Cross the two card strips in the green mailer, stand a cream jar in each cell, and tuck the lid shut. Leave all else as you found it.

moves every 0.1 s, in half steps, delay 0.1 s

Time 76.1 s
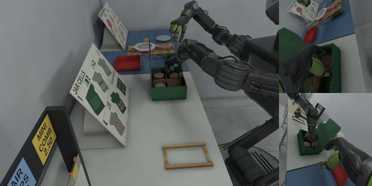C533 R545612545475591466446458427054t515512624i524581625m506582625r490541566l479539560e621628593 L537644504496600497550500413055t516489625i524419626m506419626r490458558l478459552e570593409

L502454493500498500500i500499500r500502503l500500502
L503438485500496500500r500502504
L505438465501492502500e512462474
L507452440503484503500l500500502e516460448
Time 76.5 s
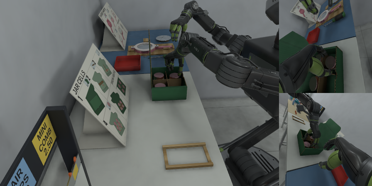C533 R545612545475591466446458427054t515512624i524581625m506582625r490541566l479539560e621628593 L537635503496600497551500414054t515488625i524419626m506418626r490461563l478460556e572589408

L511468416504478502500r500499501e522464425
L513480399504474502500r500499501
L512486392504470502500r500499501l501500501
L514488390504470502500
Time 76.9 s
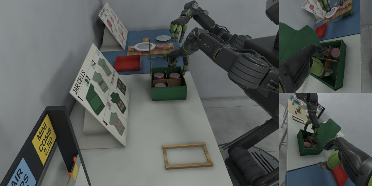C533 R545612545475591466446458427054t515512624i524581625m506582625r490541566l479539560e621628593 L539627486494600499564503423055t515488625i524419626m506418626r490460565l478460558e576581392

L514490390503470500500l501500501e544482415
L515490392501470502500
L515488392503472503500l500501501
L514490390503472503500
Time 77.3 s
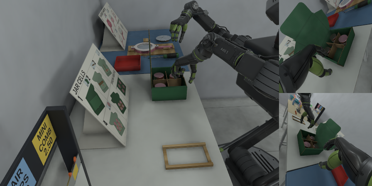C533 R545612545475591466446458427054t515512624i524581625m506582625r490541566l479539560e621628593 L542625462492600500580507440055t515488625i524419626m506418626r490460566l479460559e586578372

L512490389503470500500e560500428
L514490390503470500500e563502432
L514490390503470503500e566510435
L514490390503472503500e569516438
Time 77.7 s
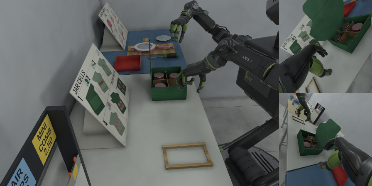C533 R545612545475591466446458427054t515512624i524581625m506582625r490541566l479539560e621628593 L545623438490599501591510459055t515488625i524419626m506418626r490460566l479461560e600579355

L514488390503472500500e570520443
L513490393503470500500e570520450
L511492397503472503500
L511492403501474502500
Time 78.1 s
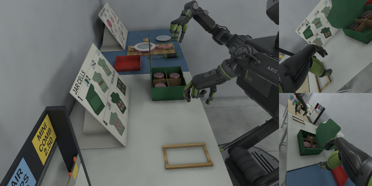C533 R545612545475591466446458427054t515512624i524581625m506582625r490541566l479539560e621628593 L548621415488599501597512481055t515488625i524419626m506418626r490460566l479461560e616583342

L510492424501480502500
L506494451501486502500
L502496475
L500498490
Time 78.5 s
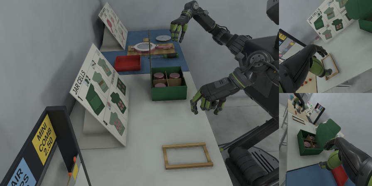C533 R546612545475591466446458427054t515512624i524581625m506582625r490541566l479539560e621628593 L550619398486599501599514496055t515488625i524419626m506418626r490460566l479461560e626589335

hold
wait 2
L499500498
L496500498
hold
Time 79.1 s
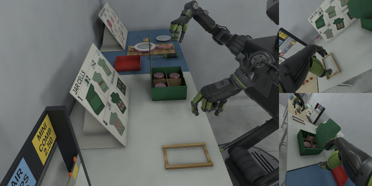C533 R545612545475591466446458427054t515512624i524581625m506582625r490541566l479539560e621628593 L550619397486599500599514497055t515488625i524419626m506418626r490460566l479461560e627589335

hold
hold
B500501497
B502505488
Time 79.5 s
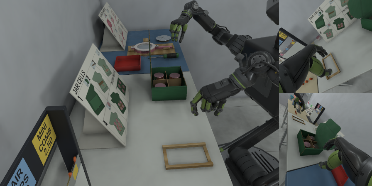C533 R545612545475591466446458427054t515512624i524581625m506582625r490541566l479539560e621628593 L549619397486599500599514497055t515488625i524419626m506418626r490460566l479461560e627589335

B504511475
B506517462
B508523450
L499502496 B510527441
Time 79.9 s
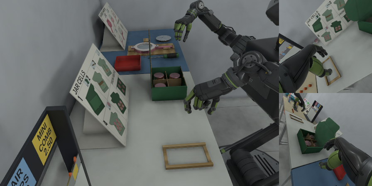C533 R553612548472591468439458433054t515512624i524581625m506582625r490541566l479539560e630628590 L543619400486599501598514488055t515488625i524419626m506418626r490460566l479461560e617589332

B511529434
B512531429
B513532426
B513532426
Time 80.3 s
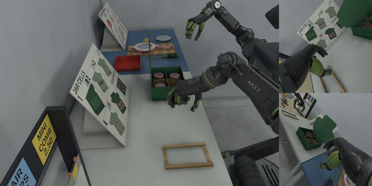C533 R569612551466591475427458446054t515512624i524581625m506582625r490541566l479539560e653628576 L530619408486599504594514468055t515488625i524419626m506418626r490460566l479461560e590589327

B512532428
B511530432
B510526440
B509522449
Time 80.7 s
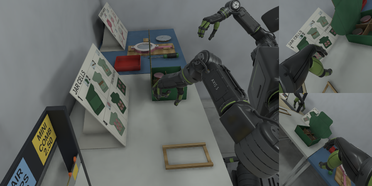C533 R587611550462591483417458463054t515512624i524581625m506582625r490541566l479539560e675628557 L518619419488599507585514449055t515488625i524419626m506418626r490460566l479461560e558589327

B507518460
B504513472
B502507485
hold
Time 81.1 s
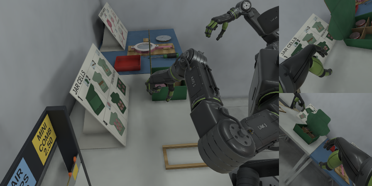C533 R596611549460591487413458473054t515512624i524581625m506582625r490541566l479539560e685628544 L512620426489599509579514440055t515488625i524419626m506418626r490460566l479461560e540589331

hold
hold
hold
hold
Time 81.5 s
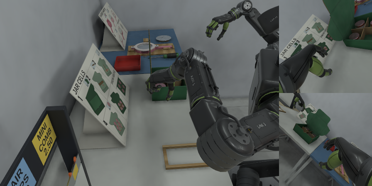C533 R596612549460591487413458473054t515512624i524581625m506582625r490541566l479539560e686628543 L513619427489599508578514440055t515488625i524419626m506418626r490460566l479461560e539589331

L489500483501498502500t500504500i500496500m500496500
L478500467504498505500
L463502445509496508500
L447504427510494510500
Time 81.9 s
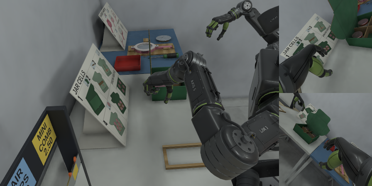C533 R596612549460591487413458473054t515512624i524581625m506582625r490541566l479539560e686628543 L510619422486598511579518441061t515491625i524415626m506415626r490460566l479461560e541591328

L439504416506492508500i500499500
L432504414503490503500
L427506418493488495500
L425508422484488490500
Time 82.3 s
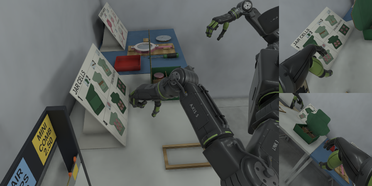C533 R596611549460591487413458473054t515512624i524581625m506582625r490541566l479539560e686628543 L496620404481597513582523447062t515492625i524414626m506415626r490460566l479461560e549602317

L423508426480486488500e494486508
L422508427480486485500
L420506428480486485500
L419512432481486487500
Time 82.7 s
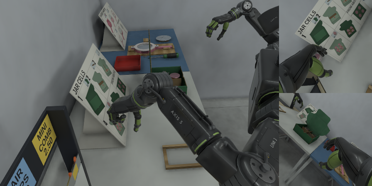C533 R596612549460591487413458473054t515512624i524581625m506582625r490541566l479539560e686628543 L479622387491600498588507453063t515492625i524414626m506415626r490460566l479461560e548600318

L414516449487488490500
L410522466493492495500
L402530485499494498500
L399534497503494500500
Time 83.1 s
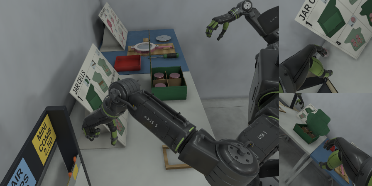C533 R596612549460591487413458473054t515512624i524581625m506582625r490541566l479539560e686628543 L460626377499600490591497460063t515492625i524414626m506415626r490460566l479461560e541598325

L399534503504494502500e452500565
L402532503505496503500e455502571
L419526502505498503500e458508568
L440520503503498503500e472510557
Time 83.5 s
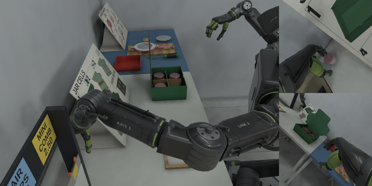C533 R596612549460591487413458473054t515512624i524581625m506582625r490541566l479539560e686628543 L439634377500600494593498463063t515492625i524414626m506415626r490460566l479461560e531598339

L467510504503498503500
L487502503
hold
hold
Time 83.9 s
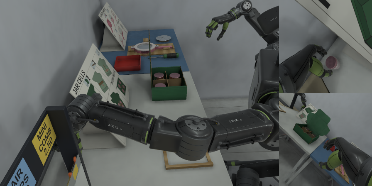C533 R596612549460591487413458473054t515512624i524581625m506582625r490541566l479539560e686628543 L432636378499600496593500464063t515492625i524414626m506415626r490460566l479461560e526599348

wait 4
L502498499
hold
hold
hold
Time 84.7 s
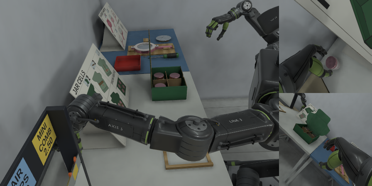C533 R596612549460591487413458473054t515512624i524581625m506582625r490541566l479539560e686628543 L432636378498600496593500464063t515492625i524414626m506415626r490460566l479461560e526599348

L500504500
L497510500
L496520498
L494528499
L497530500
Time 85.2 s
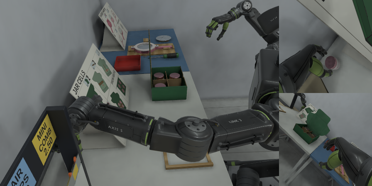C533 R596612549460591487413458473054t515512624i524581625m506582625r490541566l479539560e686628543 L432638378498600496593500464063t515492625i524414626m506415626r490460566l479461560e526600348

L500524500
L500516497
L500508500
hold
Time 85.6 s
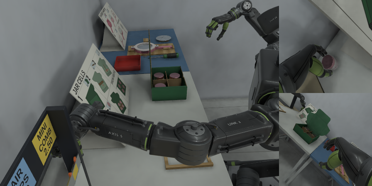C533 R596612549460591487413458473054t515512624i524581625m506582625r490541566l479539560e686628543 L431644378498600496593500464063t515492625i524414626m506415626r490460566l479461560e526603347

L500498500
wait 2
Lt500496500i500504500m500505500
hold
Lt500496500i500505500m500505500
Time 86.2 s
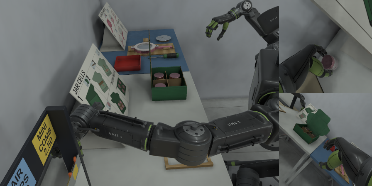C533 R596612549460591487413458473054t515512624i524581625m506582625r490541566l479539560e686628543 L431644378498600496593500464062t515491625i524415626m506415626r490460566l479461560e526603347

Lt500496500i500505500m500506500
Lt500496500i500505500m500506500
Li500505500m500506500
Lt500499500i500501500m500501500
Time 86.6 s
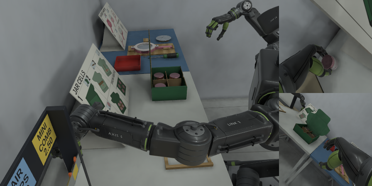C533 R596612549460591487413458473054t515512624i524581625m506582625r490541566l479539560e686628543 L431644378498600496593500464051t515487625i524421626m506422626r490460566l479461560e526603347

Lt500494500i500502500m500502499r500500499l500500499
Lt501489498i499504499m500504498r500500497l501500497
Lt501487498i499505499m500505498
Lt501487498i499507499m500507498r500500497
Lr500500497l501500497
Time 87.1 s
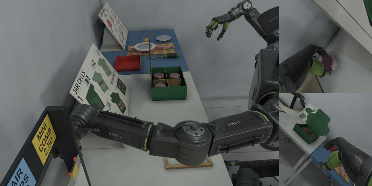C533 R596612549460591487413458473054t515512624i524581625m506582625r490541566l479539560e686628543 L431644378498600496593500464048t515486624i523422625m506423625r490460563l479461557e526603347

Lm500507499
Lr500500497
Lt500488499r500500497l500500498
hold
L502490499
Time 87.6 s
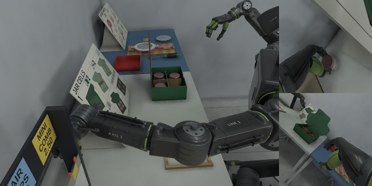C533 R596612549460591487413458473054t515512624i524581625m506582625r490541566l479539560e686628543 L431644378498600496593500464048t515486624i523422625m506424625r491460559l479461554e526603347

L504480499r499499498l500499499
L516466500500502500500
L530458499502506496500
L557454497505512493500r500499499l500499499
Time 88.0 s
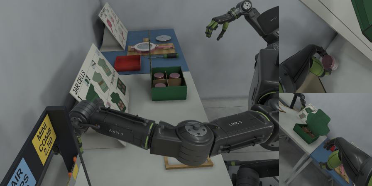C533 R596612549460591487413458473054t515512624i524581625m506582625r490541566l479539560e686628543 L434640378499600496593499462048t515486624i523422625m506424625r490459557l479460552e526602346

L580456496506516492500e539484434
L593458496508518491500
L600460498508520488500r500499499l500499499
L599462504507520489500
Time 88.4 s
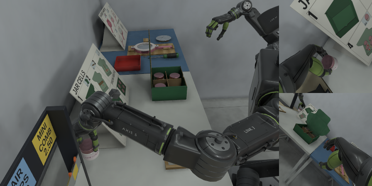C533 R596612549460591487413458473054t515512624i524581625m506582625r490541566l479539560e686628543 L451630377504600500587496451048t515486624i523422625m506424625r490459557l478459551e534599334

L595464512506518492500
L591472532504514499500
L584478552501512504500
L580482569500508510500e519498482
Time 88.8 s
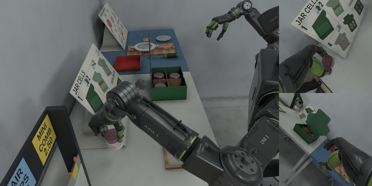C533 R596612549460591487413458473054t515512624i524581625m506582625r490541566l479539560e686628543 L472624382506600502581496441048t515486624i523423625m506424625r490458556l478458551e543601323

L576486580499506511500e512494490
L573490582499508511500e501490502
L570490585498512510500e492484512
L568492586497518505500e482476525
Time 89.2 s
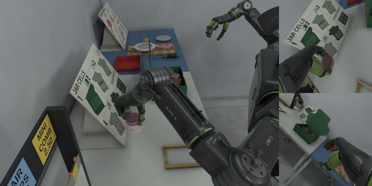C533 R596612549460591487413458473054t515512624i524581625m506582625r490541566l479539560e686628543 L489622399497600501577503436048t515486624i523423625m506424625r490458556l478458551e545600321

L564494587496522501500
L552496576494520499500
L542498561496518498500
L526498538499512498500
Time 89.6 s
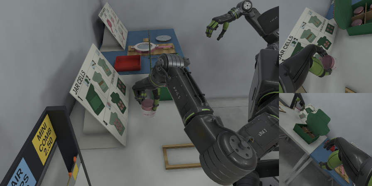C533 R596612549460591487413458473054t515512624i524581625m506582625r490541566l479539560e685628543 L502621416495600497567501426048t515486624i523423625m506424625r490458556l478458551e540594327

L512498518499506498500
hold
hold
hold
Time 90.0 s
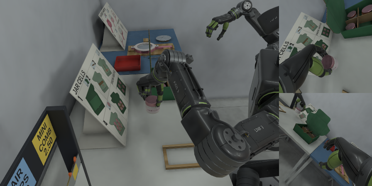C533 R596612549460591487413458473054t515512624i524581625m506582625r490541566l479539560e685628543 L504621420496600496564500423048t515486624i523423625m506424625r490458556l478458551e538593331

hold
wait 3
B498497505
B492487518
B484475536
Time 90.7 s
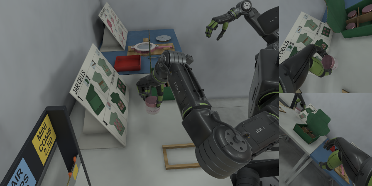C533 R595611549460591487414458472054t515512624i524581625m506582625r490541566l479539560e685628544 L505621419496600496564500424048t515486624i523422625m506424625r490458556l478458551e539593331

B477465551
B474460558
L504496502 B475460557
B479467548
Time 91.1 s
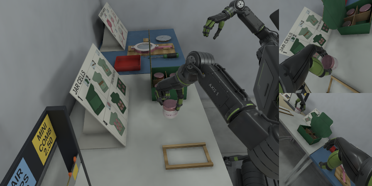C533 R592611554462591480419458459054t515512624i524581625m506582625r490541566l479539560e682628560 L523620411496600496575500434048t515486624i523423625m506424625r490458556l478458551e566593329

B486478532
B494491514
hold
hold
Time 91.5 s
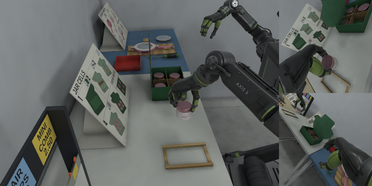C533 R589612556464591477423458453054t515512624i524581625m506582625r490541566l479539560e677628572 L532621408497600495581500441048t515486624i523423625m506424625r490458556l478458551e587593330

hold
hold
hold
hold
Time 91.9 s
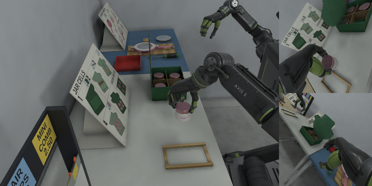C533 R589612556464591478423458453054t515512624i524581625m506582625r490541566l479539560e677628572 L532621408497600495581500441048t515486624i523423625m506424625r490458556l478458551e586593330

hold
hold
L499490498
L501480502
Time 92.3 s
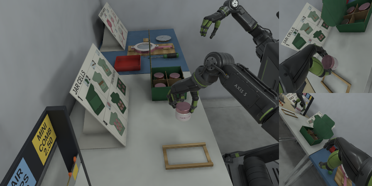C533 R589612556464591478423458453054t515512624i524581625m506582625r490541566l479539560e677628572 L532621408497600495581500441048t515486624i523423625m506424625r490458556l478458551e586593330

L501470514500502500500
L503466532500506500500
L504468559501512502500
L506476583500516503500
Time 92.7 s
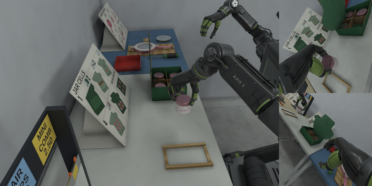C533 R589612556464591478423458453054t515512624i524581625m506582625r490541566l479539560e677628572 L532615413497600496578500438048t515486624i523423625m506424625r490458556l478458551e584590333

L506480599500520503500e458464563
L508482605501522502500e459464570
L510486606501520502500e460470574
L509492602501518502500e461478576
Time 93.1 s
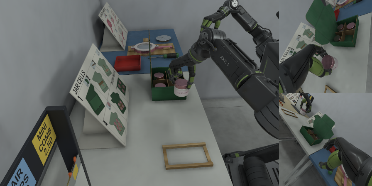C533 R589612556464591478423458453054t515512624i524581625m506582625r490541566l479539560e677628572 L534610435495600496568501427048t515486624i523423625m506424625r490458556l478458551e575583346

L506504601501518502500e463488577
L502518600500516500500e465494578
L500532598502514499500e466502582
L500536598502512499500e471506581
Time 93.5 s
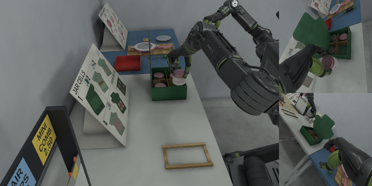C533 R589612556464591478423458453054t515512624i524581625m506582625r490541566l479539560e677628572 L535613458494600496558500419048t515486624i523423625m506424625r490458556l478458551e567579363

L500536588502512499500
L500530575502510499500
L501520551502506499500
L500510528
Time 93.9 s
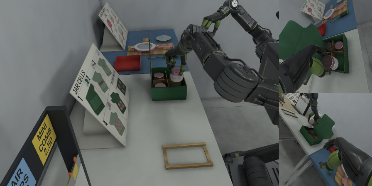C533 R589612556465591478423458453054t515512624i524581625m506582625r490541566l479539560e677628572 L535621477496600497551500414048t515486624i523423625m506424625r490458556l478458551e561582380

L500502510501502502500
hold
hold
hold
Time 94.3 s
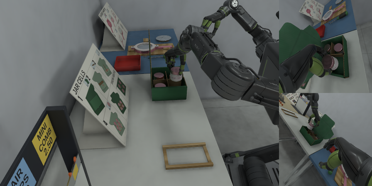C533 R589612556464591478423458453054t515512624i524581625m506582625r490541566l479539560e677628572 L535622480495600497550500414048t515486624i523423625m506424625r490458556l478458551e560583384

hold
hold
hold
L502496496
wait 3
L500502500
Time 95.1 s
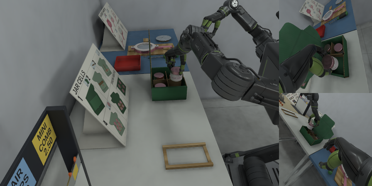C533 R589612556464591478423458453054t515512624i524581625m506582625r490541566l479539560e677628572 L535622479495600498550500414048t515486624i523423625m506424625r490458556l478458551e560583383

L501510502
L503524503
L504536505500502500500
L503548503e494514502
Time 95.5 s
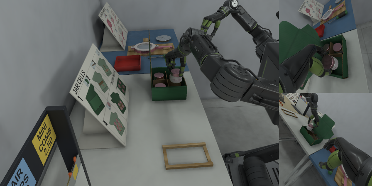C533 R589612556464591478423458453054t515512624i524581625m506582625r490541566l479539560e677628572 L536626480495600498550500414048t515486624i523423625m506424625r490458556l478458551e560584384

L500554500
L500554497
L500550497
L502538499
